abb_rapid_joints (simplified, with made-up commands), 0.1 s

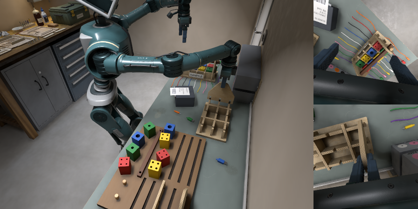R joints 94 24 -93 47 -83 88 -130, 633 -220 1020, 4 8 -100, 45 89 9, 9. L joints 110 28 -87 88 -72 103 -118, 468 110 1163, 0 0 -100, 0 100 0, 110. Torso joints 423. Base. Camera 232 -1022 1599, 4 76 -65, 100 -8 -3
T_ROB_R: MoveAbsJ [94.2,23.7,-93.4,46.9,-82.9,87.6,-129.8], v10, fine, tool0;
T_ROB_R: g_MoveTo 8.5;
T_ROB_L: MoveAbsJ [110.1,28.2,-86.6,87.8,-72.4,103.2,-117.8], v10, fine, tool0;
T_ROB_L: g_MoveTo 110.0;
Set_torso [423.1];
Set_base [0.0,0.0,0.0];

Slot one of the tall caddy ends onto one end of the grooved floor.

T_ROB_R: MoveAbsJ [92.8,23.9,-93.6,47.4,-83.3,86.0,-129.7], v100, fine, tool0;
T_ROB_R: g_MoveTo 0.0;
T_ROB_L: MoveAbsJ [110.1,28.2,-86.7,87.7,-72.4,103.2,-117.9], v10, fine, tool0;
